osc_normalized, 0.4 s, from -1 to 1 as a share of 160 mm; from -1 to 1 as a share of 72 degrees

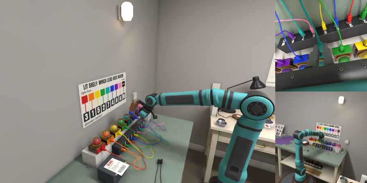R 641 91 143, 44 10 -89, -22 98 0, 12. Camera 6 828 681, 64 -71 -29, -74 -67 1

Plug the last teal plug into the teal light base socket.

[0.257, -0.011, -0.135, -0.006, -0.002, 0.023, 1.00]
